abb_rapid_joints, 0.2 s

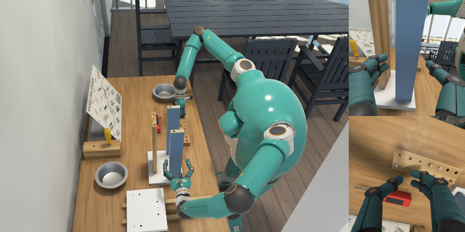R joints 101 84 -116 127 -97 55 134, 339 -304 95, 0 0 -100, -31 95 0, 14, tips 0 -16 145, 12 16 147, -12 15 146. L joints 86 67 -120 96 40 65 119, 412 121 195, 1 -100 3, -100 -1 3, 80, tips 0 49 145, 12 -48 147, -12 -47 146. Torso joints 476. Base. Camera 576 954 1283, -12 -72 -68, -99 13 4
T_ROB_R: MoveAbsJ [101.1,83.7,-116.4,127.5,-96.9,55.0,134.4], vmax, fine, tool0;
T_ROB_R: g_MoveTo 14.5;
T_ROB_R: Set_thumb [0.0,-16.1,145.1];
T_ROB_R: Set_index [11.5,15.6,146.7];
T_ROB_R: Set_middle [-11.5,15.3,146.2];
T_ROB_L: MoveAbsJ [85.6,66.7,-120.4,95.6,39.9,65.4,118.8], vmax, fine, tool0;
T_ROB_L: g_MoveTo 79.7;
T_ROB_L: Set_thumb [0.0,49.3,145.2];
T_ROB_L: Set_index [11.5,-47.6,146.8];
T_ROB_L: Set_middle [-11.5,-47.3,146.3];
Set_torso [476.2];
Set_base [0.0,0.0,0.0];

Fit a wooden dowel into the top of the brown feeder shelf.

T_ROB_R: MoveAbsJ [102.0,82.8,-118.5,127.1,-97.8,53.4,135.2], vmax, fine, tool0;
T_ROB_R: g_MoveTo 14.9;
T_ROB_R: Set_thumb [0.0,-16.3,145.2];
T_ROB_R: Set_index [11.5,15.9,146.6];
T_ROB_R: Set_middle [-11.5,15.6,146.3];
T_ROB_L: MoveAbsJ [86.0,67.0,-120.4,95.9,39.8,65.2,118.8], vmax, fine, tool0;
T_ROB_L: g_MoveTo 80.2;
T_ROB_L: Set_thumb [0.0,49.7,145.1];
T_ROB_L: Set_index [11.5,-48.3,146.7];
T_ROB_L: Set_middle [-11.5,-47.7,146.3];
Set_torso [475.2];
Set_base [0.0,-0.1,0.0];
